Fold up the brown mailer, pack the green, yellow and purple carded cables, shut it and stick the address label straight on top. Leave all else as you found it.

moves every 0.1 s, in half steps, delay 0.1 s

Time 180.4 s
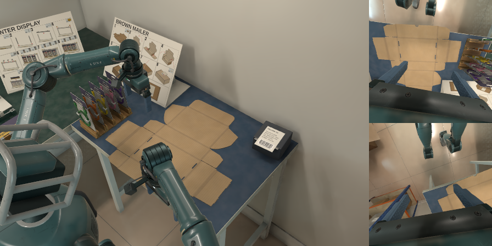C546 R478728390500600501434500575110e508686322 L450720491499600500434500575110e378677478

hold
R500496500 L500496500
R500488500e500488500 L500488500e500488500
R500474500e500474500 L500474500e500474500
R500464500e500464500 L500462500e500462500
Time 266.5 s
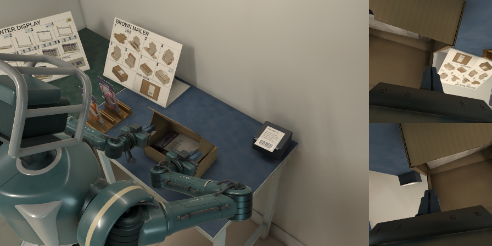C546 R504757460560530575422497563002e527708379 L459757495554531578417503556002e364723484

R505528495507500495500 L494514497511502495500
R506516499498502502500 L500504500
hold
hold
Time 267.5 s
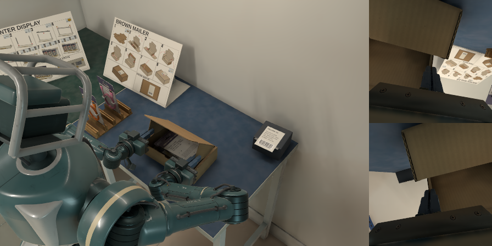C546 R503760459560520577421498562002e525713379 L458760494557521579419502558002e362727482

L500502502498498502511
hold
hold
hold
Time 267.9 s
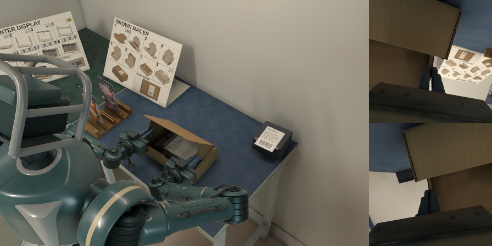C546 R503760459560520577421498562002e525713379 L458760494557521579419502558011e362727482

L495498491498500500513
L483494474
L465486476499504506510
L448474500498512514500
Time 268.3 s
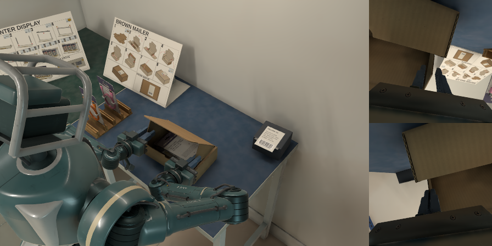C546 R503761459560520577421498562002e525713379 L456759491557522579418503558026e361727481

L449460522499522524503
L470448531498530534500e430400532
L488440531495536542504
L495436528495540546500
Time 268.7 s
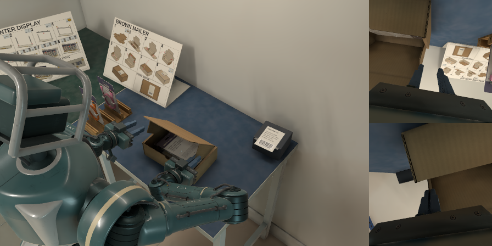C546 R503761459560520577421498562002e525713379 L446751494563534570429490569035e346713486

L501434522497542546507
L512438514495540546500
L524440505495538546510
L535440496495540546500
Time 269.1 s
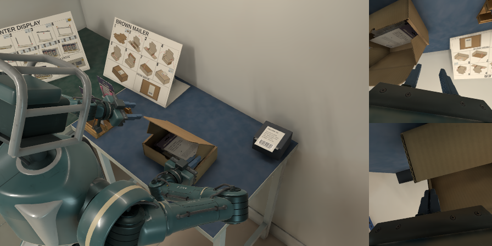C546 R503761459560520577421498561002e525713379 L447737499565558549459473587046e339692489

L541442493495542546511
L543442491494542548500
L546452487494542548514
L552472486494542548500e607450513
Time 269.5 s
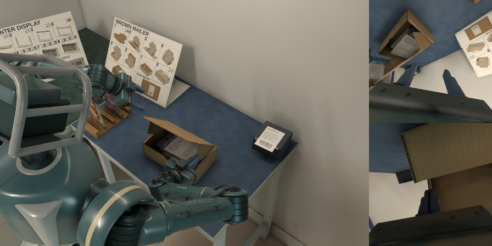C546 R503761459560520577421498561002e525713379 L456722498551582525503469595070e357675495

L562498487495542546520e624462505
L572522488497542546500
L576538489497542546523
L576544489497540546500
